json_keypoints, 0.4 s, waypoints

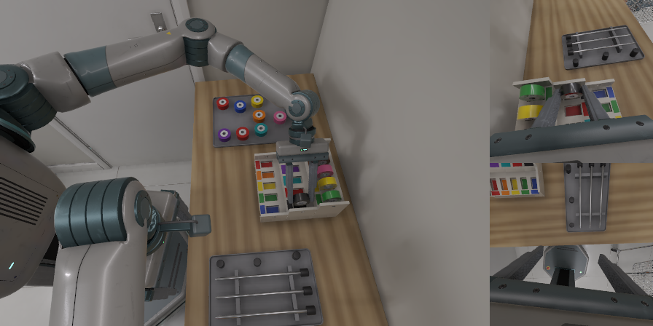R 442 -5 1061, 0 0 -100, 0 -100 0, 128. L 711 194 907, 11 -63 -77, -98 -18 0, 48. Base. Camera 600 -58 1556, -8 47 -88, 99 11 -3
{"right": {"points": [442.5, -4.4, 1181.0, 442.3, 69.3, 1060.8, 442.2, -78.7, 1061.2]}, "left": {"points": [697.4, 269.8, 999.0, 677.4, 188.1, 906.7, 744.8, 200.4, 906.7]}, "base": [0.0, 0.0, 0.000]}

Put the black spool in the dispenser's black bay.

{"right": {"points": [442.4, -4.7, 1181.0, 442.3, 69.1, 1060.9, 442.3, -78.9, 1061.0]}, "left": {"points": [699.3, 267.2, 988.2, 681.2, 186.0, 895.9, 744.7, 197.5, 895.9]}}
